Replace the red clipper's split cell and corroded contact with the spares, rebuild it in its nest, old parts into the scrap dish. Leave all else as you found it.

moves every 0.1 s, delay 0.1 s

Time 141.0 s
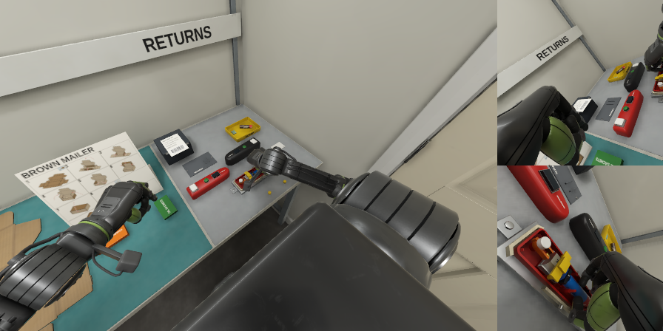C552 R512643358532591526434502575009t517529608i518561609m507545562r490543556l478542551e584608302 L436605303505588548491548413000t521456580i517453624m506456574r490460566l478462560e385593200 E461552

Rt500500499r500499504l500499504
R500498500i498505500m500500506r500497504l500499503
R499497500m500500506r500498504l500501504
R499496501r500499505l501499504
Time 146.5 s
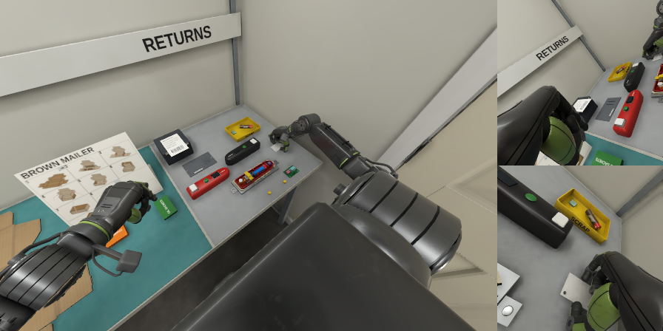C552 R534649395500600500437500578021t516521607i517571608m507543568r490540560l479540555e585601310 L436605303505588548491548413000t521456580i517453624m506456574r490460566l478462560e385592200 E461552

R500484499t500508498i501491497m500501498r500501498l500501498
R500474499
R499463498m500501498r500501498l500501498
R498454495500499500500
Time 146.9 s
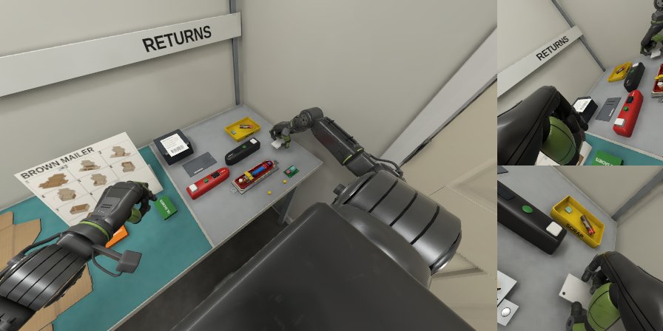C552 R534642395500600500437500578022t516521607i517571608m507544566r490541559l478541553e586599311 L436605303505588548491548413000t521456580i517453624m506456574r490460566l478462560e385592200 E461552

R492457486m500501498r500501498
R483471471e507498494
R475486458e504508487
R471495451
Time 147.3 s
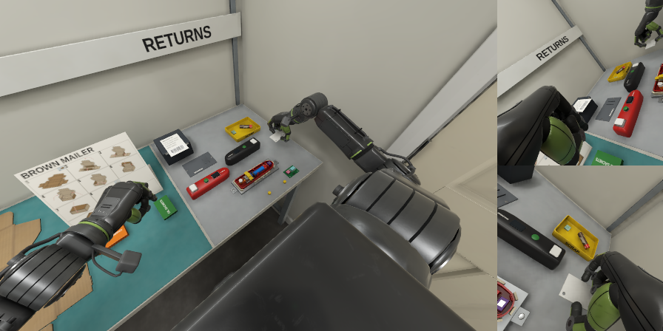C552 R529627387500600500437500577022t516521607i517571608m507545564r490542557l478542551e590595311 L435605303505588548491548413000t521456580i517453624m506456574r490460566l478462560e385592200 E461552

R470498449499501500500
R469499448
R472504453
R478512462500500500500
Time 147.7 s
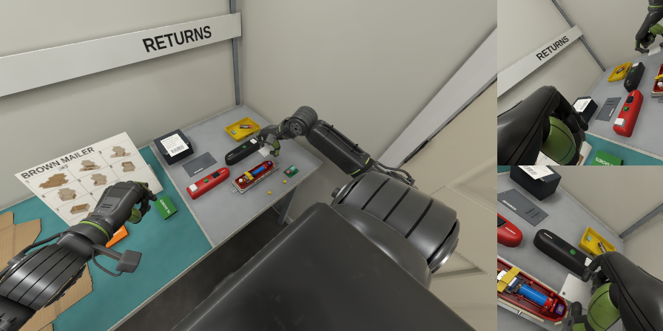C552 R516627366500600500438500578022t516521607i517571608m507545564r490542557l478542551e591600305 L435605303505588548491548413000t521456580i517453624m506456574r490460566l478462560e385593200 E461552

R486520475
R493523489
R498519497
R501509499
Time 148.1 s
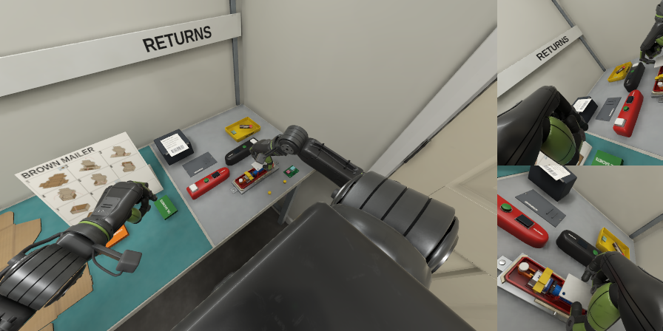C552 R511636357500600500438500578022t516521607i517571608m507545564r490542557l478542551e589606299 L436605303505588548491548413000t521456580i517453624m506456574r490460566l478462560e385593200 E461552

hold
hold
hold
R500500500498500502500
R500503501494499506500
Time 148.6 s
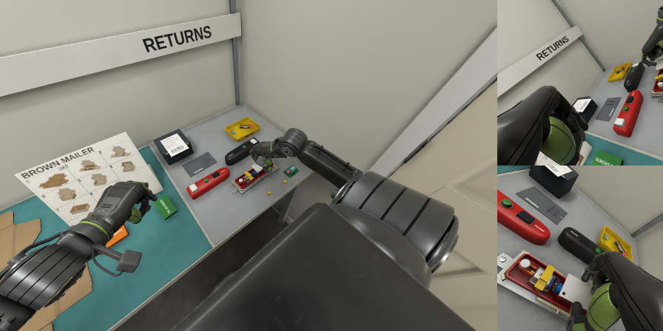C552 R511637357499600500437500578022t516521607i517571608m507545564r490542557l478542551e589606298 L436605303505588548491548413000t521456580i517453624m506456574r490460566l478462560e385593200 E461552

R501504501493499508500
R501503500496499505500
hold
R500501498
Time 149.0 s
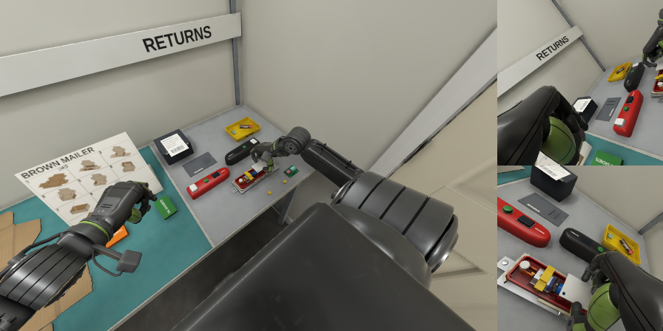C552 R511639357492599492436501577022t516521607i517571608m507545564r490542557l478542551e590606297 L436605303505588548491548413000t521456580i517453624m506456574r490460566l478462560e385593200 E461552

R500502499
R500502499
R500502499
R500503499
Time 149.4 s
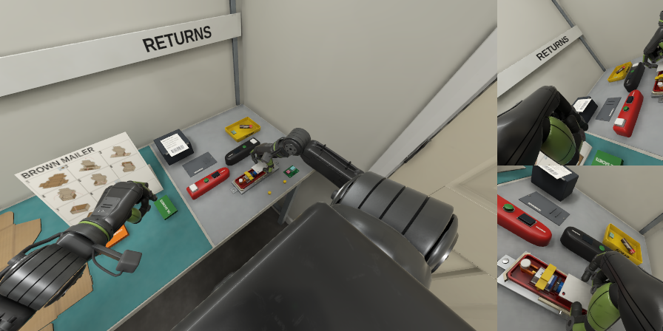C552 R511640357492599492436501577022t516521607i517571608m507545564r490542557l478542551e590606297 L436605303505588548491548413000t521456580i517453624m506456574r490460566l478462560e385593200 E461552

R500504499
R500504499
R500503499
R500502499
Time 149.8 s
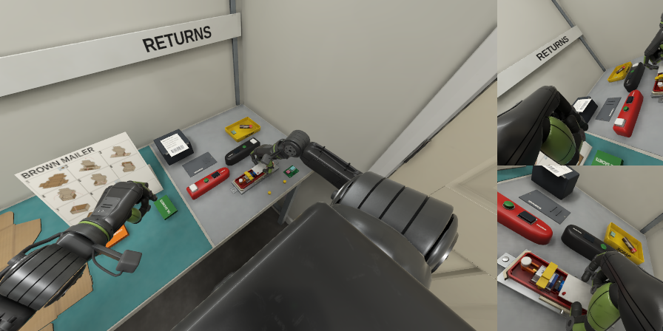C552 R511642357492599492436501577022t516521607i517571608m507545564r490542557l478542551e590607296 L435605303505588548491548413000t521456580i517453624m506456574r490460566l478462560e385593200 E461552

R500501499
R500499499
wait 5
Rt500505499i501495499
Rt500501500i500499500
Rt500498500i500502500
Rt499495500i499505500
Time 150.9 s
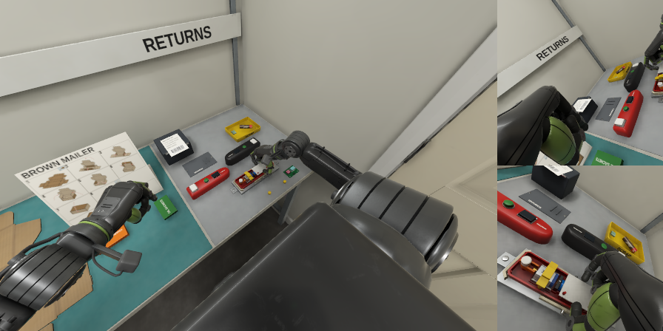C552 R511642357492599492436501577022t516521607i517571608m507545564r490542557l478542551e590607296 L436605303505588548491548413000t521456580i517453624m506456574r490460566l478462560e385593200 E461552

Rt499493501i499508500m500499503r500499502l500499501
Rt499496500m500499506r500499504l500498504
Rt500499500m500498507l500499503
Ri500501500m500499507r500499506l501498503
